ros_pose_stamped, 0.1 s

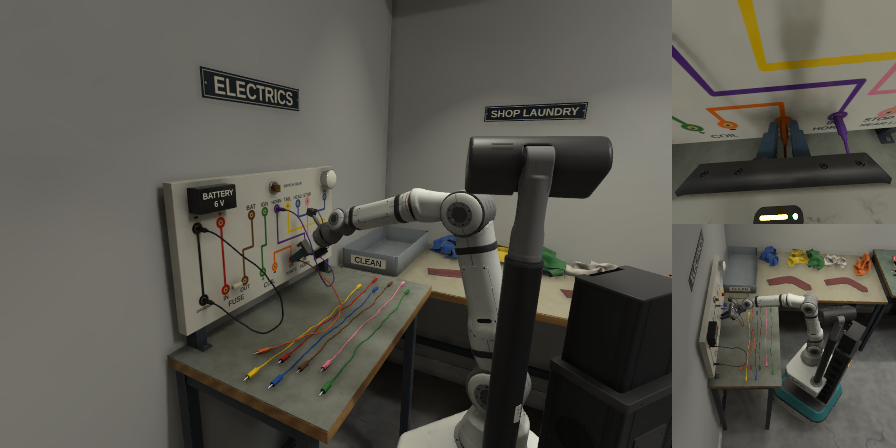R 618 313 128, 61 48 -63, 62 -78 0, 17. Base. Camera -420 597 492, 90 -37 -23, -38 -93 0
pose: {position: {x: 0.6178, y: 0.3131, z: 0.1283}, orientation: {x: -0.851, y: -0.297, z: -0.409, w: 0.140}}
gripper: {position: 0.0167}
base: {forward: 0.0000, left: 0.0000, turn_left: 0.000}

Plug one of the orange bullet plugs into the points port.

pose: {position: {x: 0.6138, y: 0.3094, z: 0.1313}, orientation: {x: -0.850, y: -0.296, z: -0.412, w: 0.141}}
gripper: {position: 0.0205}
base: {forward: -0.0002, left: 0.0000, turn_left: 0.000}
